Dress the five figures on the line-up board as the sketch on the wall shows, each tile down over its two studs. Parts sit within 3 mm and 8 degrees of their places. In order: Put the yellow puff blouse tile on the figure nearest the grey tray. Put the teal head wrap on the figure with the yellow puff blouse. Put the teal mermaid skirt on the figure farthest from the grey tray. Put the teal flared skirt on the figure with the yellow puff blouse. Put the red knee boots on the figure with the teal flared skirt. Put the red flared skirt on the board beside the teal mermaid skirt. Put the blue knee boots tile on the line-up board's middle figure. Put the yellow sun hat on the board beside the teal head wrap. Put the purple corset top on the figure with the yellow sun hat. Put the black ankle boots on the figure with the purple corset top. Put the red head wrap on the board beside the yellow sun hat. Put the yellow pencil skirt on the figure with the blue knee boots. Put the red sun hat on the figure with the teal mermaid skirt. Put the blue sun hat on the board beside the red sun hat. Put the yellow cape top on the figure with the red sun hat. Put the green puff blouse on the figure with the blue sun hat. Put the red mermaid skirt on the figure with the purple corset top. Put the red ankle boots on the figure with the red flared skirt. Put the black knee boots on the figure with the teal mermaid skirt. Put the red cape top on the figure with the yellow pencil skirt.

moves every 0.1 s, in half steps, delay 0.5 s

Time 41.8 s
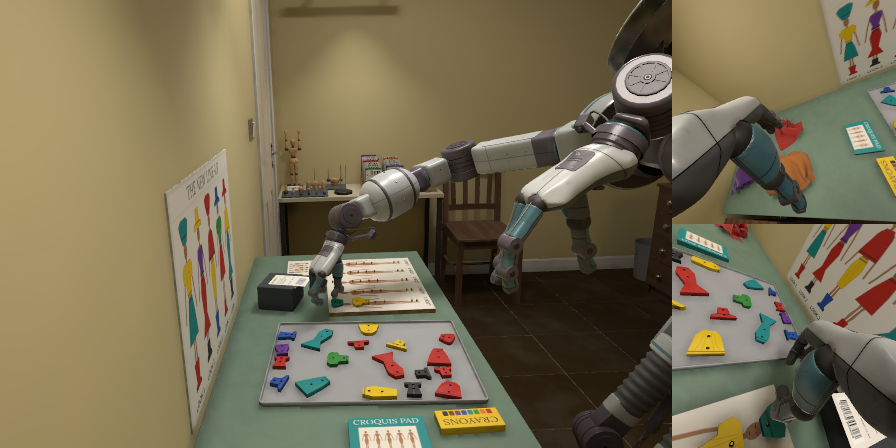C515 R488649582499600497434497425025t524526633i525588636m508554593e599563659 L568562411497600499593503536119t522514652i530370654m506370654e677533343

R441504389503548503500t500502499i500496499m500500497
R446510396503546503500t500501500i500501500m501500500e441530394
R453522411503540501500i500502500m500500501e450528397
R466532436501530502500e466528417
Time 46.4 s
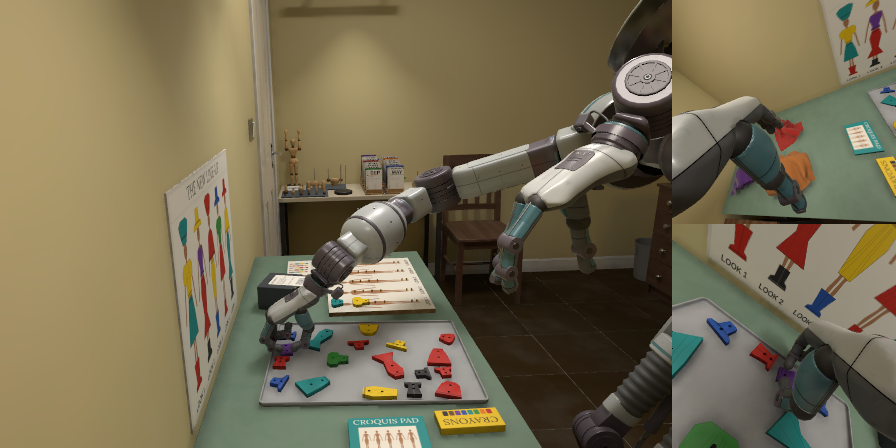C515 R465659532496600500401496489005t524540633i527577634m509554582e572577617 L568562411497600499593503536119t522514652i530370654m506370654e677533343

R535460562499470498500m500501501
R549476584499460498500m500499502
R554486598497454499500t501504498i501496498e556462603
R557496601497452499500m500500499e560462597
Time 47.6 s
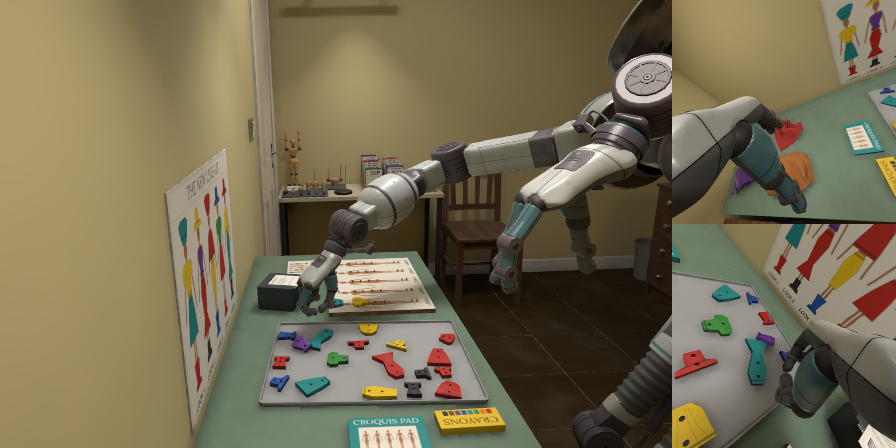C515 R486649568497600498424496435000t525545631i527571634m509554583e592562653 L568562411497600499593503536119t522514652i530370654m506370654e677532343

R499500498t500501499i500498499m500500499
Rt500502499i500497499m500500497
Rm500499496
Rm500500496
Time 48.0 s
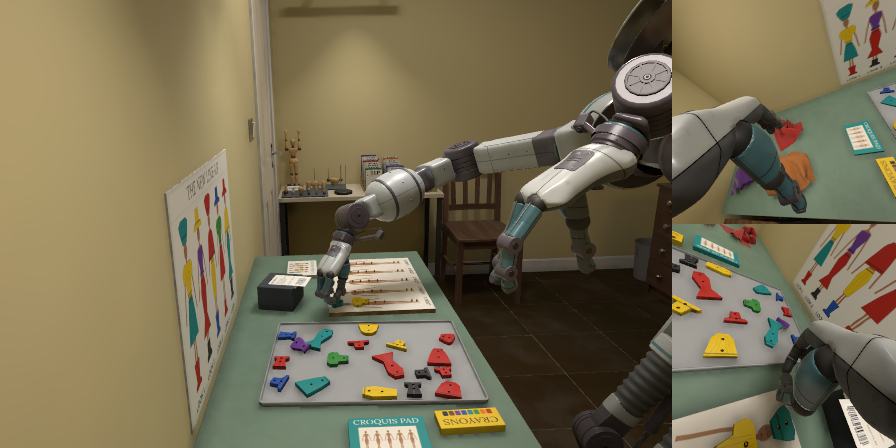C515 R495649584497600497444496418000t524548633i527567636m509554593e603563662 L568561411497600499593503536119t522514652i530370654m506370654e677532343

R499498498500504500500t500500499i500500499m500500498
R497496492500510500500t500493501i499508500m500500501
R496496482500520500500t500485502i498517500m500500503
R492498471500532500500t501483501i498518500
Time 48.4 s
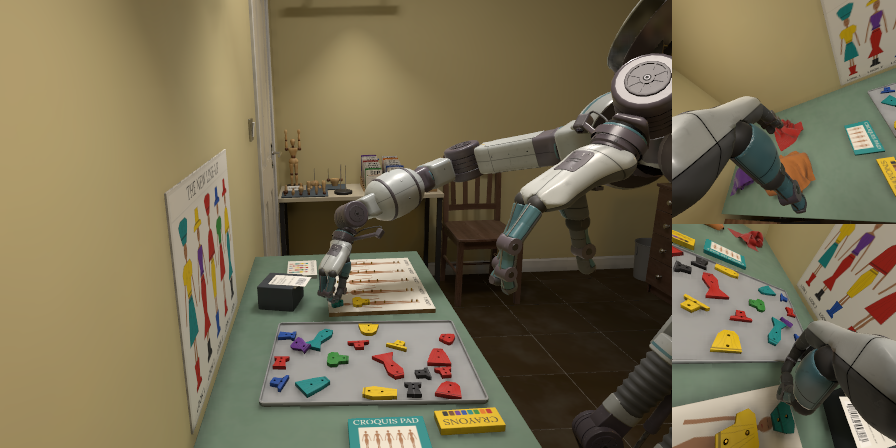C515 R495649584498600497444497417000t524549633i528566636m509554591e603563662 L567562410497600499593503536119t522514652i530370654m506370654e677532343

R493500462500542500500m500500503
R490500459501546502500t500495499e495518491
R489500457501550502500e502548487
R489502453501556502500e502576476
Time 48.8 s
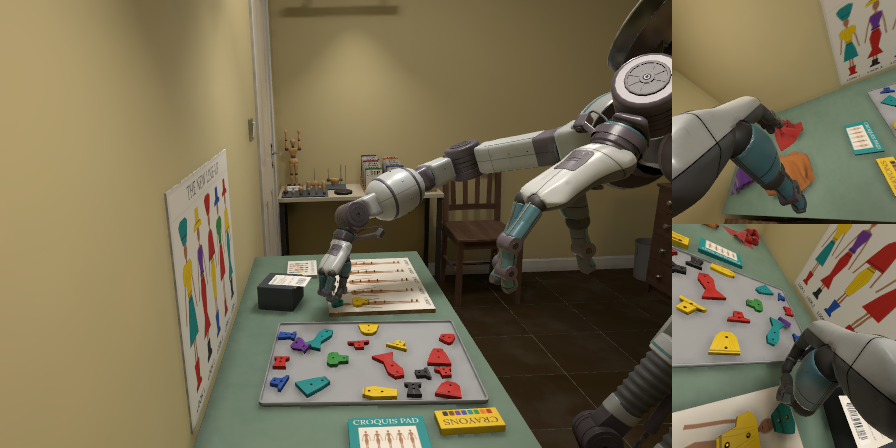C515 R495648583498600497441497420000t524545634i527570636m509554589e603563662 L568562411497600499593503536119t522514652i530370654m506370654e677532343

R486500448501560502500e490570467
R485500446503564501500
R483500447503564501500
R482500445503564501500
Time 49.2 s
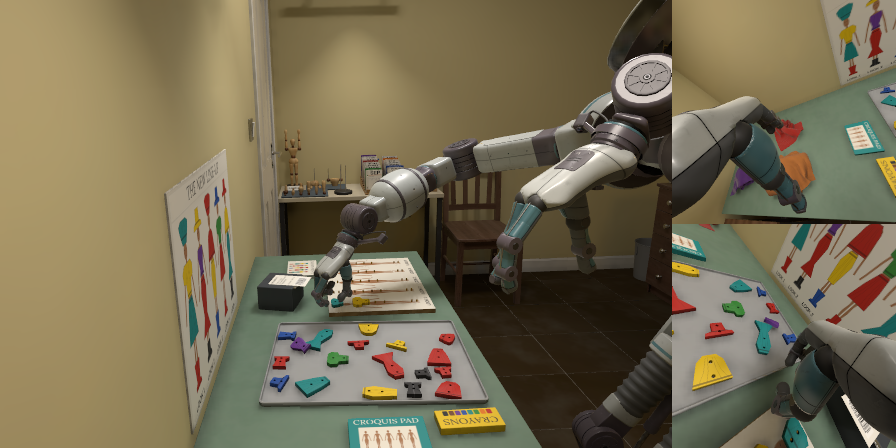C515 R493648575498600498418497443018t524531634i525586636m509554593e602565660 L568562411497600499593503536119t522514652i530370654m506370654e677532343

R487506445503564501500
R487508445503564501500e448540421
R487514447503562501500e447536413
R487520452503556501500e452536413
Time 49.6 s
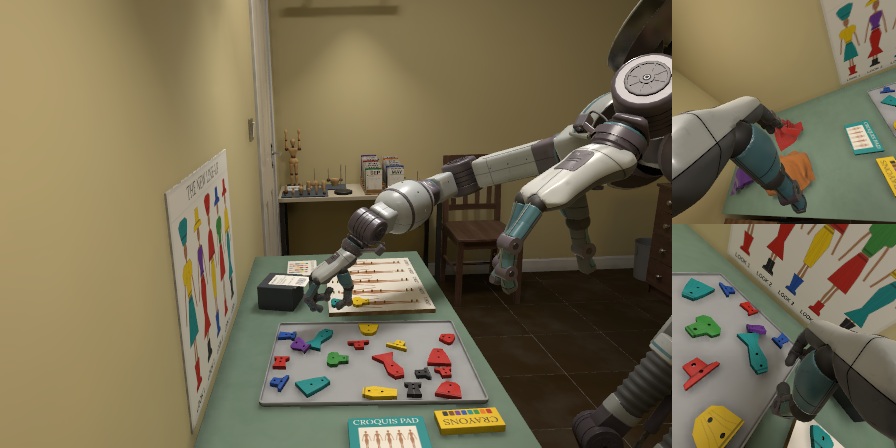C515 R490648566497600499403497477018t524531634i525586636m509554593e600575655 L568562411497600499593503536119t522514652i530370654m506370654e677533343

R490530459504546499500
R493536475504530499500
R496530489502516499500
R501524497
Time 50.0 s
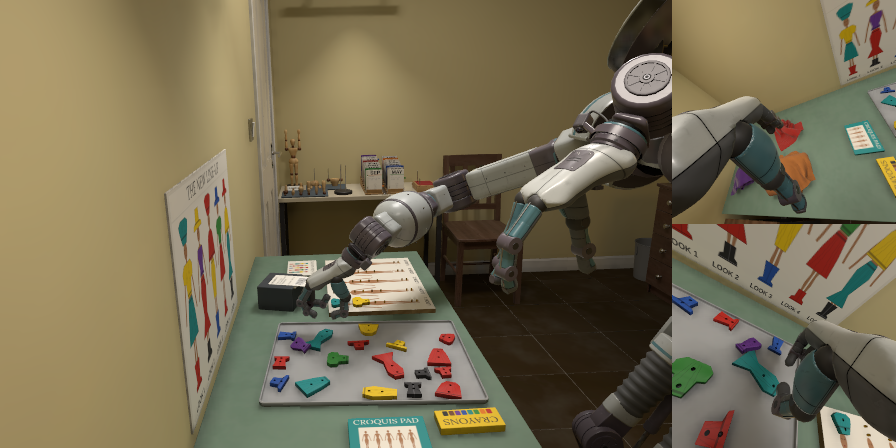C515 R487649554497600500403497525018t524531634i525586636m509554593e589585638 L568561411497600499593503536119t522514652i530370654m506370654e677532343

R503514501
hold
R500502500
hold
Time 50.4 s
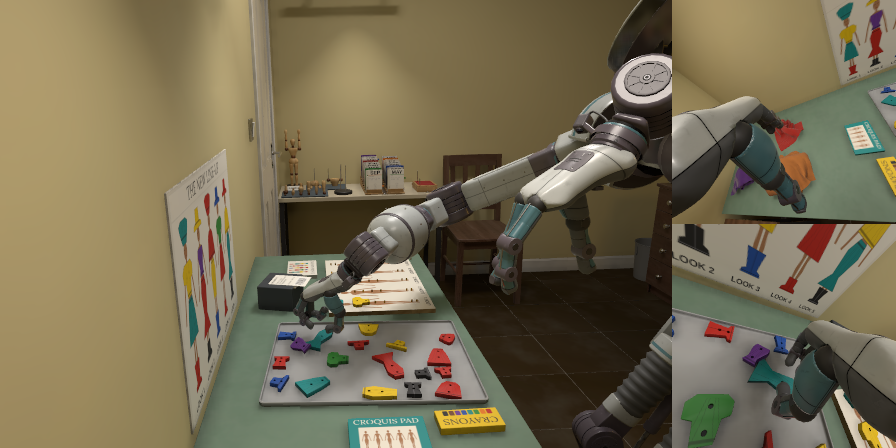C515 R485655548497600501412497547018t524531634i525586636m509554593e584591626 L567562410497600499593503536119t522514652i530370654m506370654e677533343

hold
hold
R501502497500498500500
R500506494
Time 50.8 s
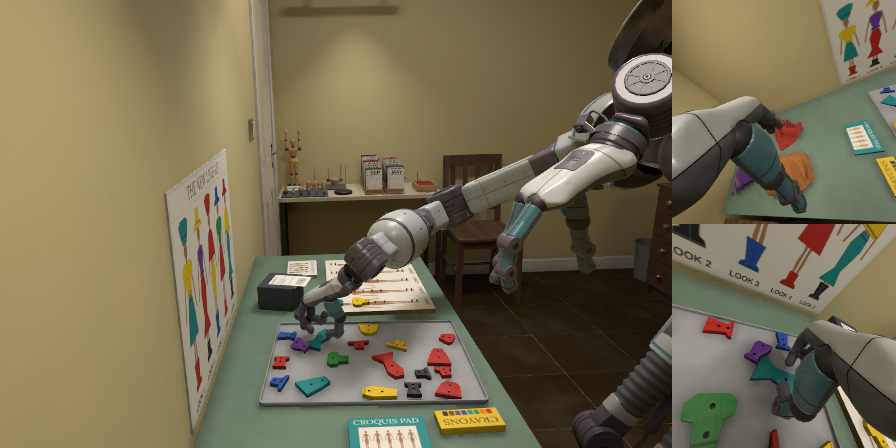C515 R485657548497600501412497548018t524531634i525586636m509554593e584592625 L568562411497600499593503536119t522514652i530370654m506370654e677533343

R500508494500498500500
R499510496
R500512500
R500514500
R500514500
R500512500t500502500i500498500
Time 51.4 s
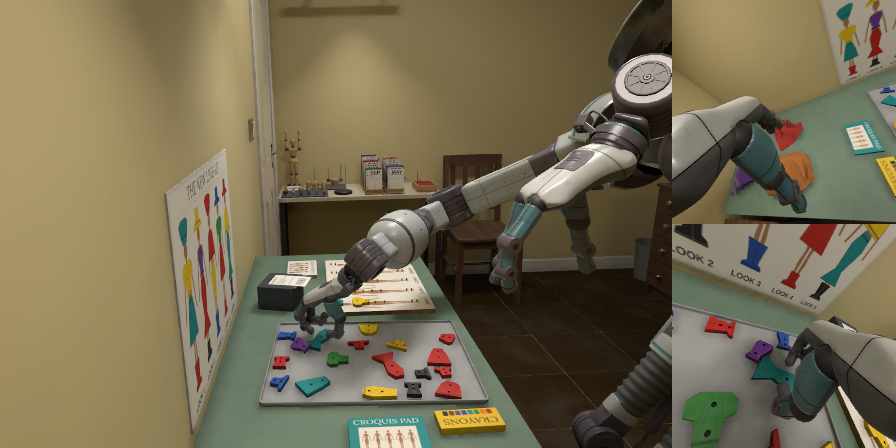C515 R485658548497600501412497547018t524531634i525586636m509554593e584593625 L568562411497600499593503536119t522514652i530370654m506370654e677533343

R500512500t500502499i500498499
R501510502t500504499i500496499m500500497
Rt501506498i501495498m500499496
R501508502i501495499m500500496
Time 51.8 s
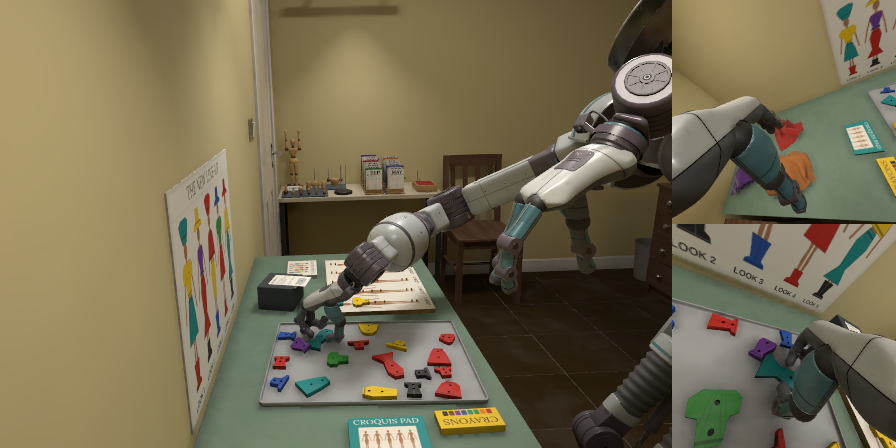C515 R485660548497600501412497546018t524531634i525586636m509554593e584594624 L568562411497600499593503536119t522514652i530370654m506370654e677533343

Rt500504499m500500496
Rt500504500i500497500m500500496
Ri500496500m500500496
Rt500505499m500500496
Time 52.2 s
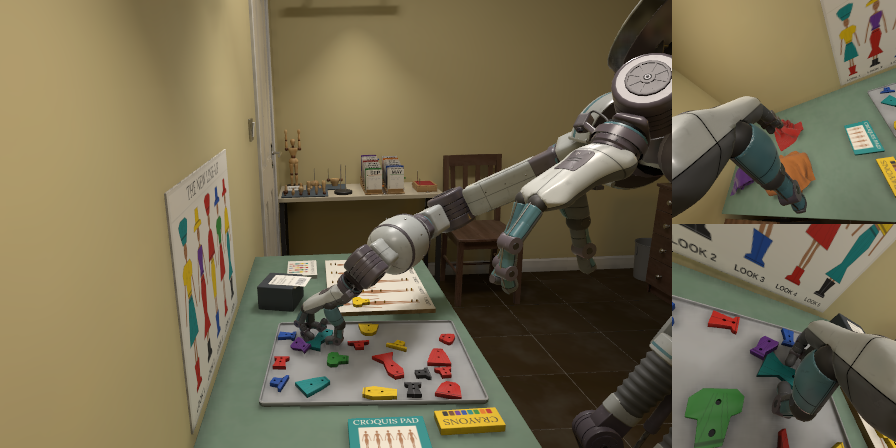C515 R485661547497600501411497546015t524533633i526583635m509554592e584595624 L568561411497600499593503536119t522514652i530370654m506370654e677533343

Ri501495499m500500496
hold
Rt501505499m500501497
hold
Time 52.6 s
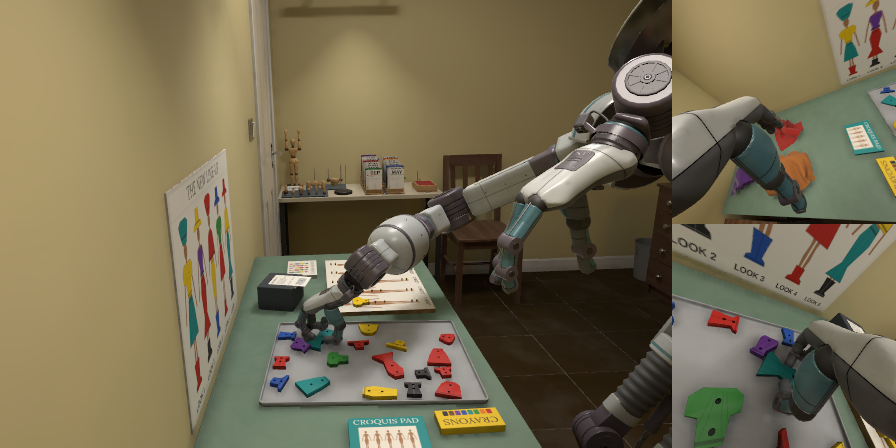C515 R485662547497600501412497547010t524536632i526580634m509554586e584595624 L568562411497600499593503536119t522514652i530370654m506370654e677533343

R500504500
R500500500m500501499e496492501
R501498502
R502498506
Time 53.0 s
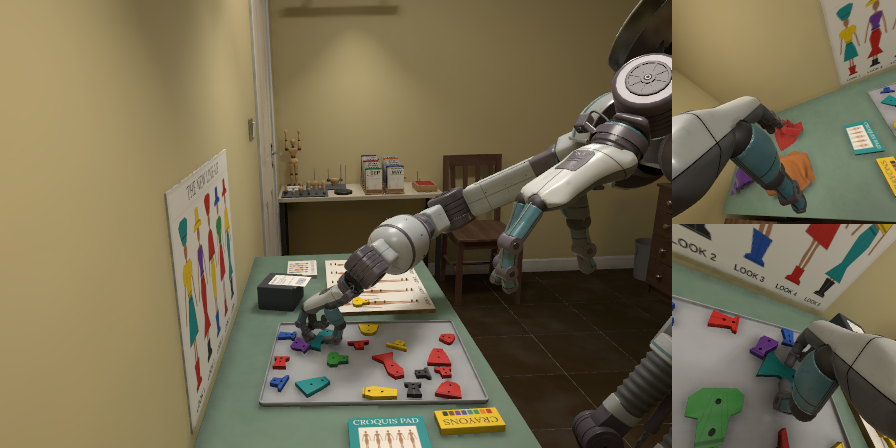C515 R485661547497600501412497547010t524536632i526580634m509554582e584595624 L568562411497600499593503536119t522514652i530370654m506370654e677533343

R506498511t500504499i500496499m500500499
R510498516t500502499i500498499m500500501
R511498519m500500502
R512498521m500499503
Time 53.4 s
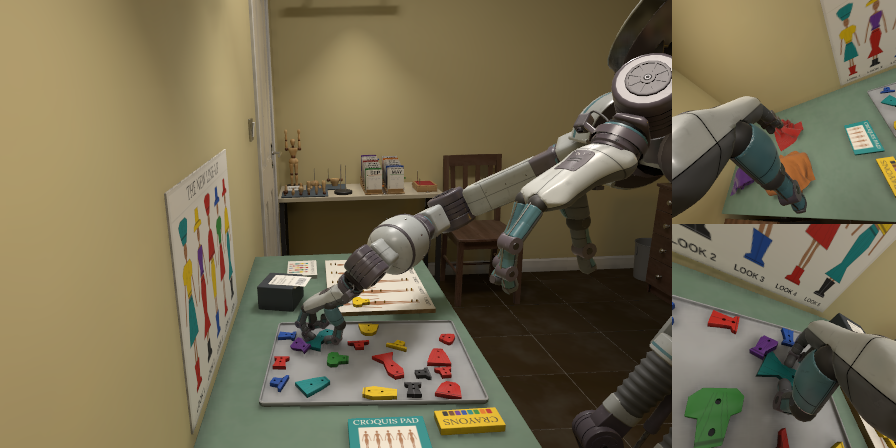C515 R485661547497600501412497546011t524537633i526580635m509555579e584594624 L568562411497600499593503536119t522514652i530370654m506370654e677532343

R509498518
R507500513
R505500507
hold
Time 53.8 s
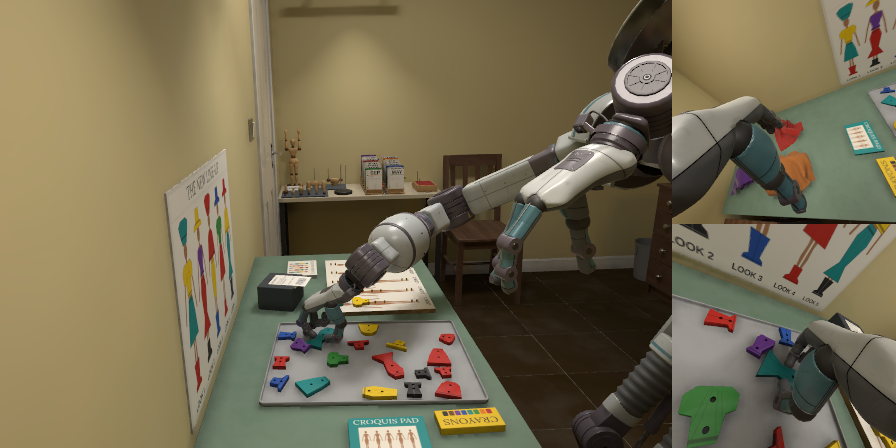C515 R487661550497600501412497546011t524536633i526580635m509556579e586593627 L568562411497600499593503536119t522514652i530370654m506370654e677532343

R501500502
hold
hold
R500488500
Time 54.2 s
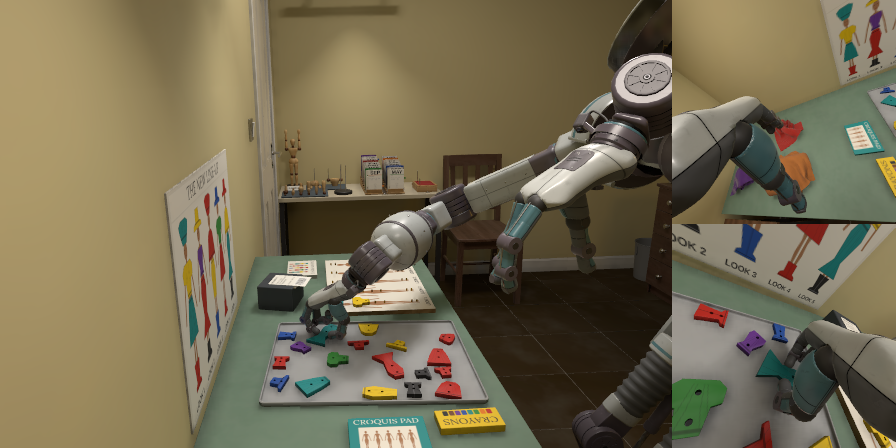C515 R488661553497600501412497546011t524536633i526580635m509555582e587593629 L568562411497600499593503536119t522514652i530370654m506370654e677532343

R501476502
R504460511500494500500
R509454526500488500500e510468541
R518456555500476500500m500500501e533458573
R526466584500464500500e557452599
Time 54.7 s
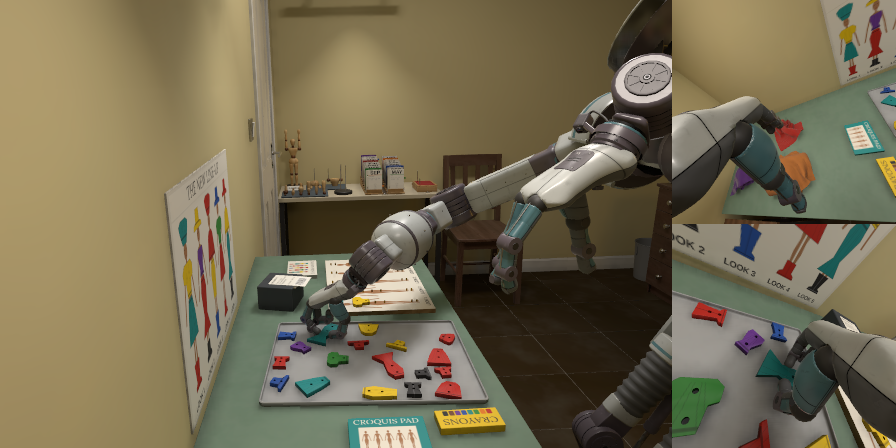C515 R488661553497600501412497546010t524536633i526580635m509555582e587593630 L568562411497600499593503536119t522514652i530370654m506370654e677532343

R533480605499454498500t500503499i500497499m500501500e579450614
R536490612497450499500t500504499i500496499m500501498e589446613
R537498614497450499500i501496499m500501497e595444604
R539500614497450499500t501505498i501495498e592442592
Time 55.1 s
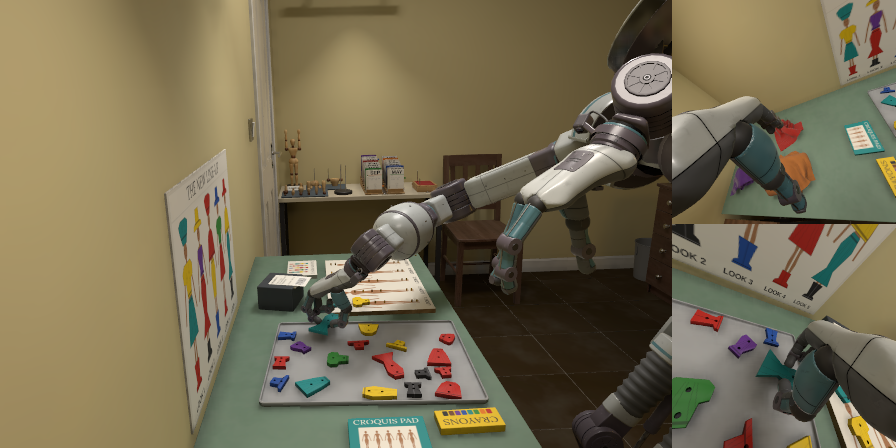C515 R490653557497600501409496542011t524536633i526580635m509555582e588590634 L567562410497600499593503536119t522514652i530370654m506370654e677532343

R539500614497450499500t501506498e588440581
R539502614497450499500m500500499e584440570
R537500614497450499500i501494498
R533500611497452499500e564440547
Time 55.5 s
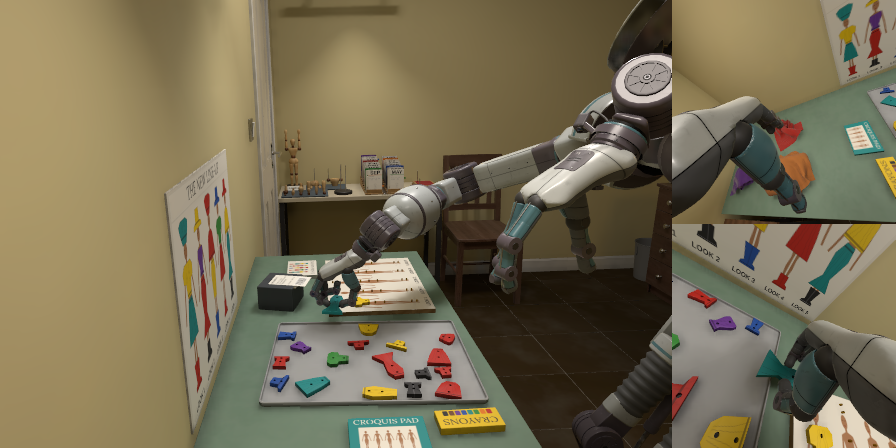C515 R496649577497600501401496512011t524536633i526580635m509556581e601580654 L568562411497600499593503536119t522514652i530370654m506370654e677533343

R531500604497456499500e549448536
R527500594497458499500
R528498590497460499500
R528500590497460499500
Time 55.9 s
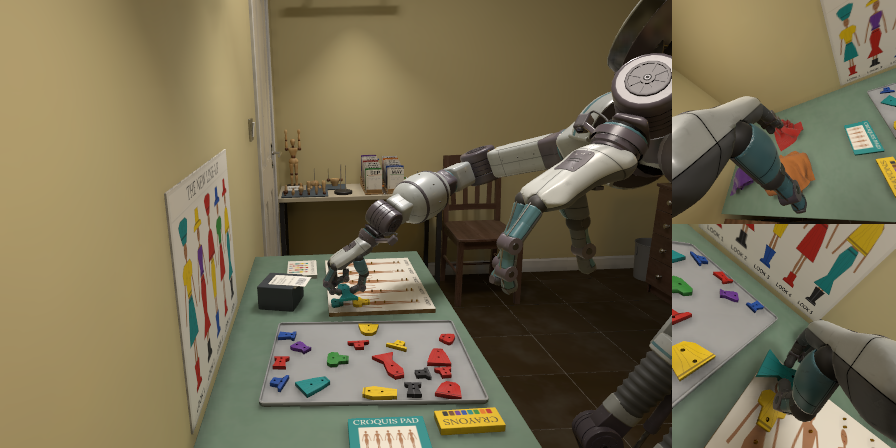C515 R504649601497600500404497473011t524536633i526580635m509556579e622566673 L568561411497600499593503536119t522514652i530370654m506370654e677532343

R529500592497460499500e531508510
R531502597497456499500e527520505
R533502605500454500500
R533498611500450500500
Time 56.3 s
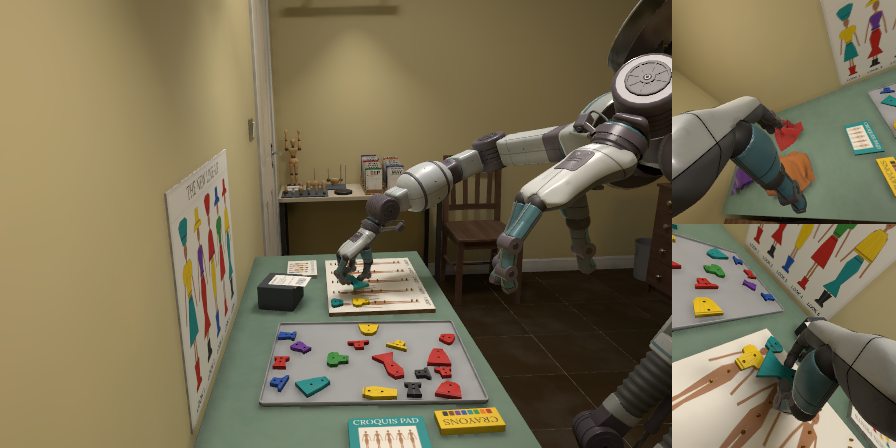C515 R509649618497600499414497449011t524536633i526580635m509556579e629559678 L568562411497600499593503536119t522514652i530370654m506370654e677532343

R534500613499450498500
R534500613499450498500
R536502612501450497500
R536500612501450497500e458514483
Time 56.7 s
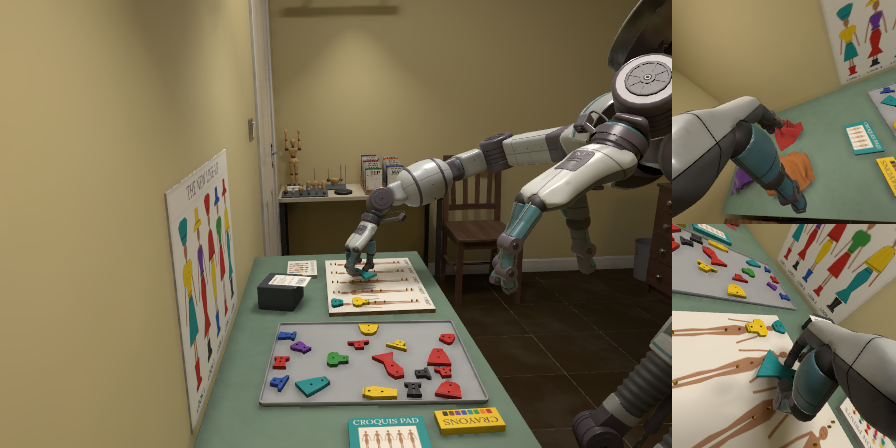C515 R516649640497600497435496424011t524536633i526580635m509556579e637560681 L568561411497600499593503536119t522514652i530370654m506370654e677532343

R535502611501450497500e450512478
R531506599501456497500e444512475
R526516584503462497500
R518524555503474497500
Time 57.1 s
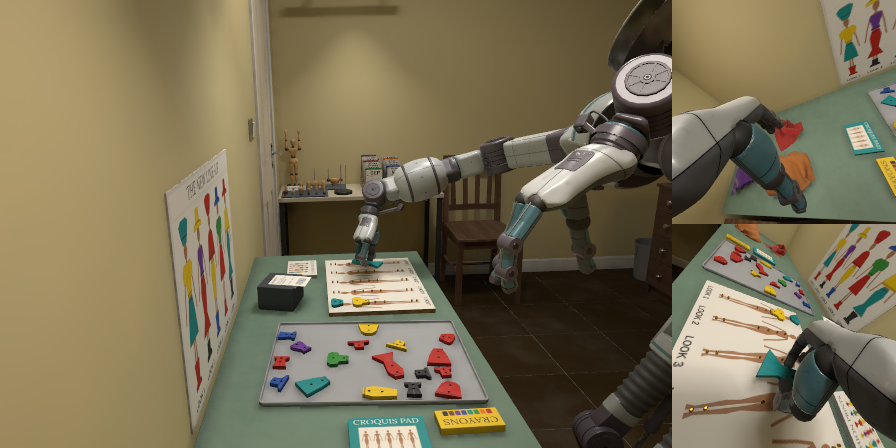C515 R523649662497600496465495407011t524536633i526580635m509556579e635563679 L568562411497600499593503536119t522514652i530370654m506370654e677532343

R509526531503486497500
R503522509
R501514504503498497500t500504499i500496498
R500506500t500502500i500498499
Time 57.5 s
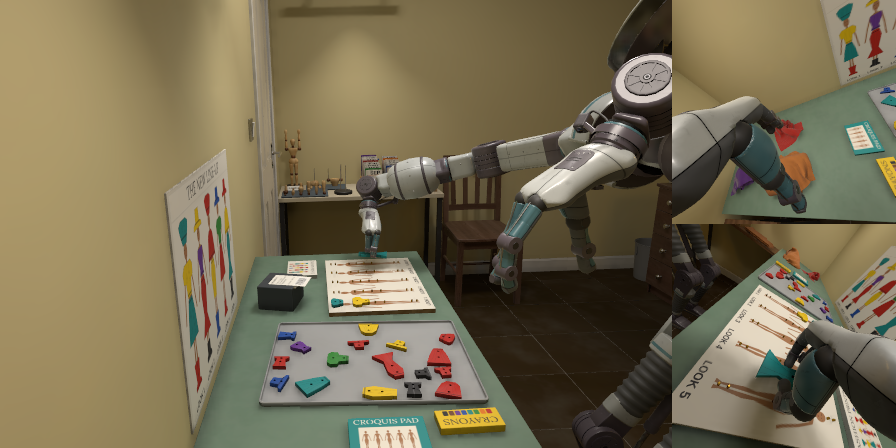C515 R530650682498600495495495400011t524536633i526580635m509556579e626565675 L568562411497600499593503536119t522514652i530370654m506370654e677532343

R500502500m500499502
R500500500502500499500m500499503
Rt501503499
hold
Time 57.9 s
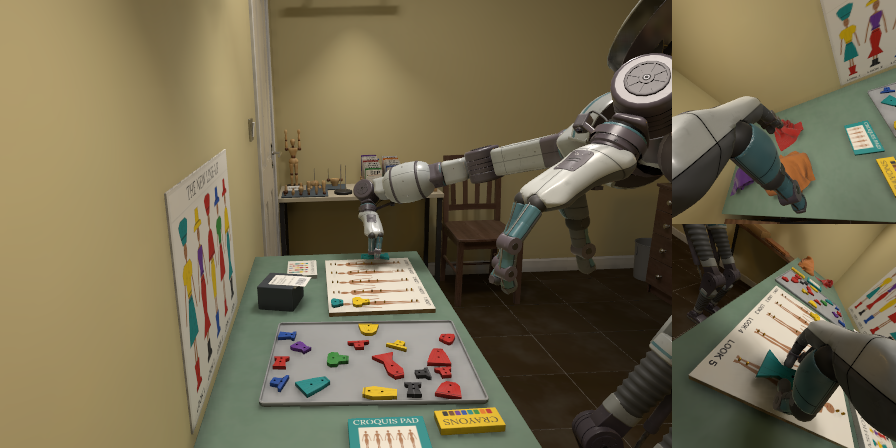C515 R531654686500600495501495400011t524536633i526580635m509556579e622568672 L568562411497600499593503536119t522514652i530370654m506370654e677532343

hold
R498504501500498500500
R494506502500494500500
R494508502
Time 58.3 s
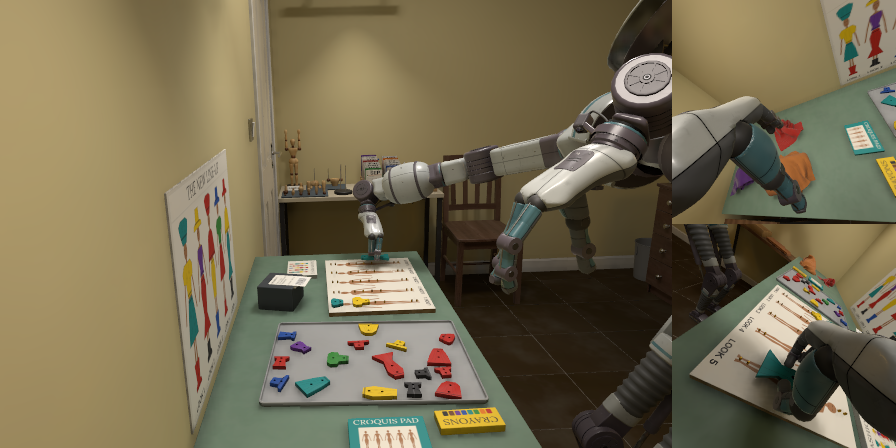C515 R531654686500600496501496400011t524536633i526580635m509555581e621568672 L568562411497600499593503536119t522514652i530370654m506370654e677532343

R496508501
R500508500
R500508500
R500508500
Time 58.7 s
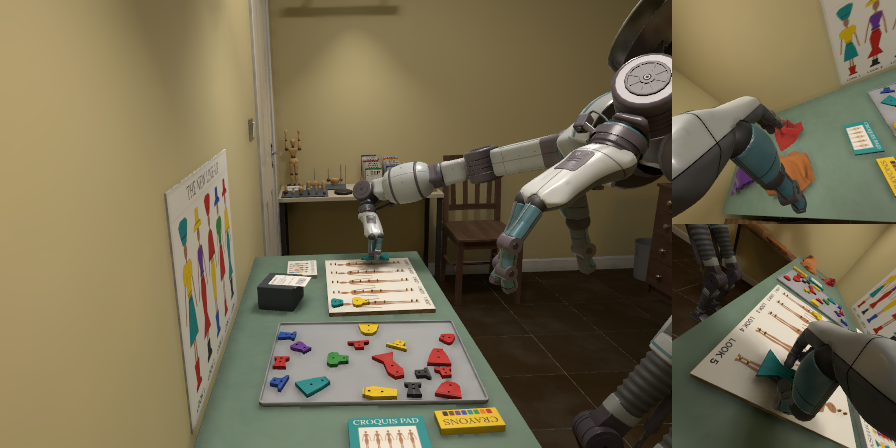C515 R531655686500600496502496400011t525536633i526580635m509555582e621568672 L568562411497600499593503536119t522514652i530370654m506370654e677532343

R500510500
R500512500
R500514500
hold
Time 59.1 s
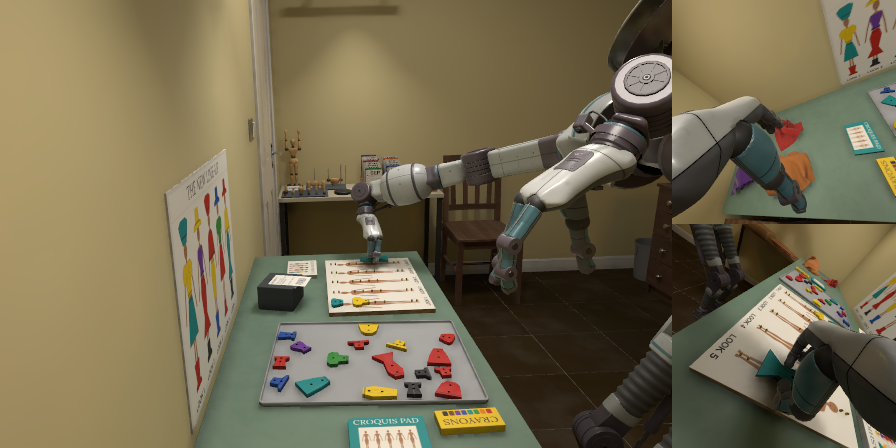C515 R530657686500600496504496400011t525536633i526580635m509555582e618570670 L568562411497600499593503536119t522514652i530370654m506370654e677532343

hold
hold
R500502500
hold
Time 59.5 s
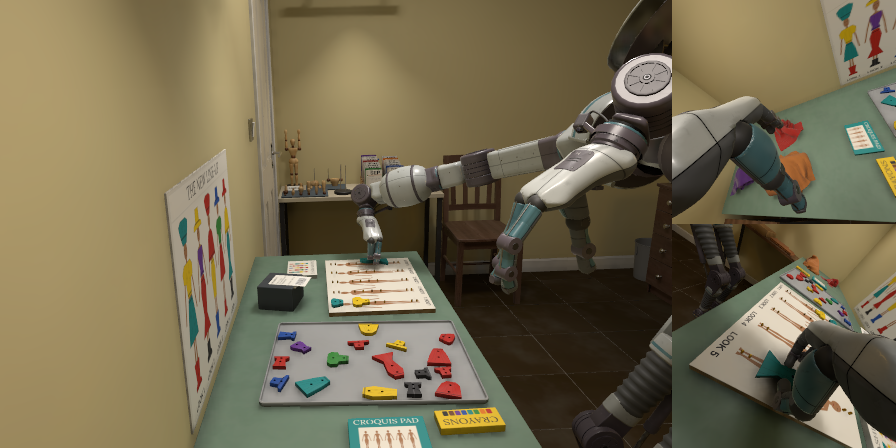C515 R530659686500600496504496400010t525537633i526580635m509555582e618570669 L568562411497600499593503536119t522514652i530370654m506370654e677532343

hold
R500502500t500502499m500500501
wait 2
Rt500501500i500498500
Rt500500501i500500501m500500499
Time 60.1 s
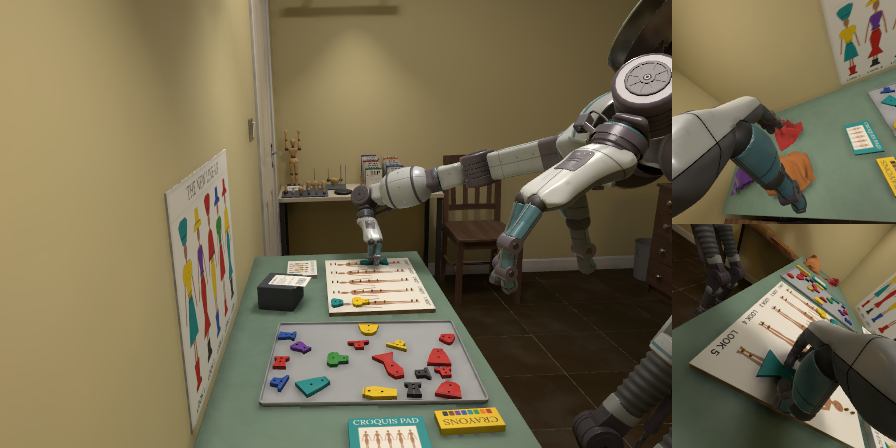C515 R530659686500600497504497400010t525537633i526580635m509555582e617571669 L568562411497600499593503536119t522514652i530370654m506370654e677532343

Rt500499500i500501500
hold
Rt500499500i500502500
Rt500498500
R500502500t500495501i499505500
Rt500494500i499505500
Rt500495501i499505500
hold
R501496502
R501484502m500499511
R497468492500504500500t500497500i500501500m500498510
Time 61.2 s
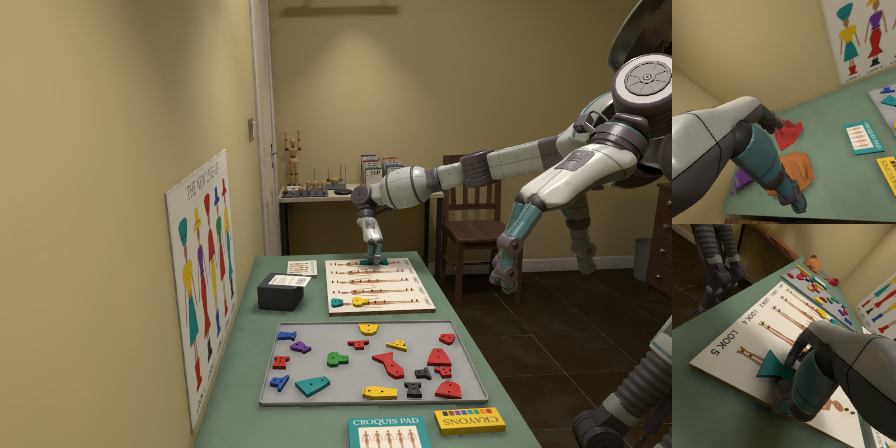C515 R530660686500600496504496400015t525533633i526584635m509555582e617571669 L568562411497600499593503536119t522514652i530370654m506370654e677532343

R494454479500508500500t500496501i500503501m500501508
R489456453500518500500t499495501i499505501m500501503
R481466422498532501500t499495501i499505501e557472535
R476480396498542501500e559472534
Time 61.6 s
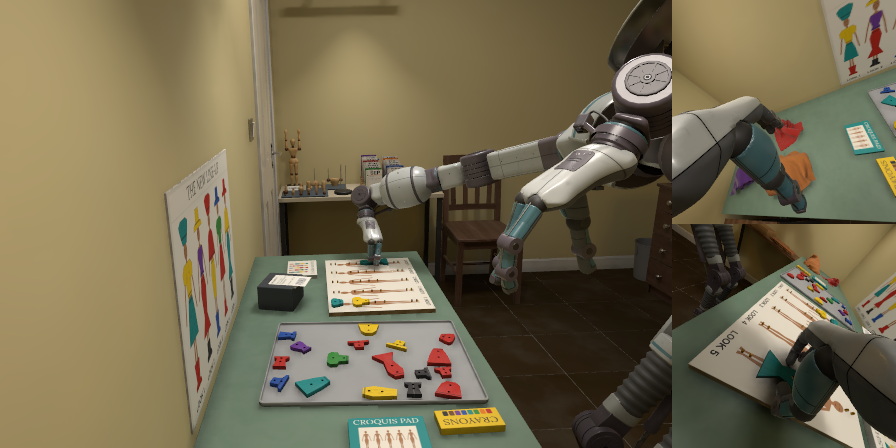C515 R530659686500600497504497400021t524530633i525587635m509555582e618571669 L568562411497600499593503536119t522514652i530370654m506370654e677532343

R472490385498546501500t500499500e552476528
R470498379499548503500
R471502377499548503500
R471502377497548503500
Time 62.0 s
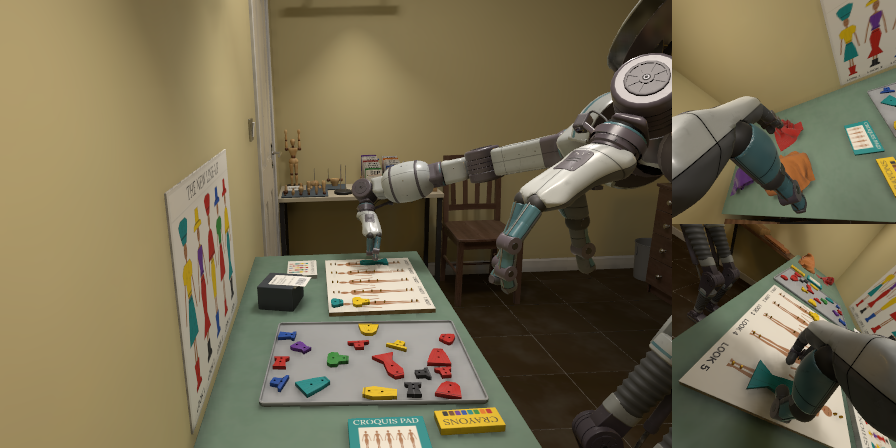C515 R529651680500600497495497400027t524525634i525591636m509554593e626566675 L568562411497600499593503536119t522514652i530370654m506370654e677532343

R471500379497548503500
R470502381499548503500e503490503
R471502383499546503500e491490499
R470502387499544503500
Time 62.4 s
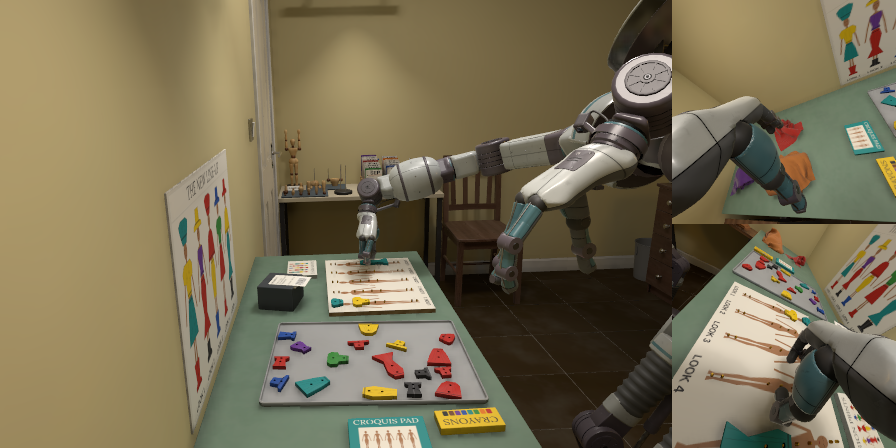C515 R524649661500600498469498405030t524523634i524593636m509554593e633563679 L568562411497600499593503536119t522514652i530370654m506370654e677532343

R475502394499542503500
R474500399499540503500
R477500400501538502500
R474500399501538502500
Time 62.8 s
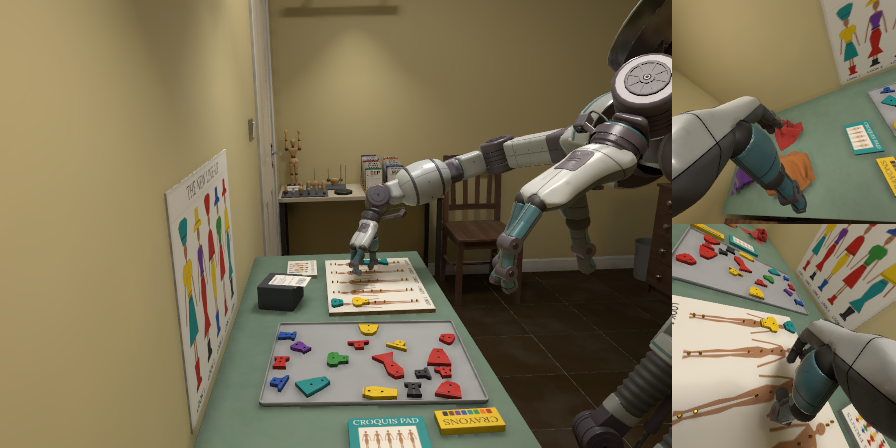C515 R518649637499600498439498420030t524523634i524593636m509554593e637561680 L568562411497600499593503536119t522514652i530370654m506370654e677532343

R472500393501542502500
R470502387501544502500
R468500380501546502500
R467500378503548501500
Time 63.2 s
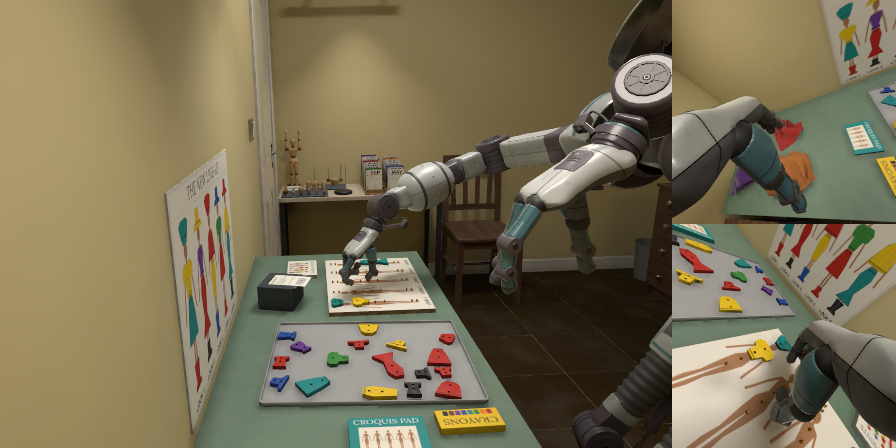C515 R512649613498600498417497444030t524523634i524593636m509554593e630562678 L568562411497600499593503536119t522514652i530370654m506370654e677532343

R467500378503550501500
R469500377503548501500
R470502379503548501500e410562398
R469500377503548501500e408556386
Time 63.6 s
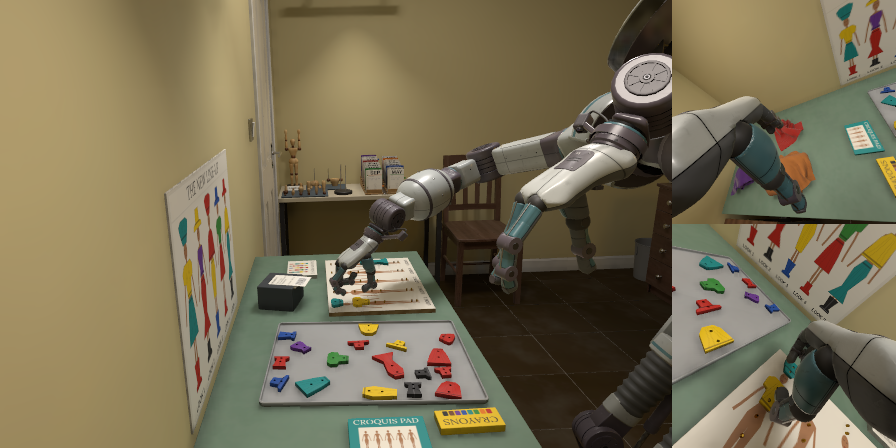C515 R507649592497600498405497470030t524523634i524593636m509554593e619572670 L568562411497600499593503536119t522514652i530370654m506370654e677532343

R469500377503548501500e408552374
R471502377502548499500e412548361
R469502377504548499500e418542353
R469500377504548499500e424534342
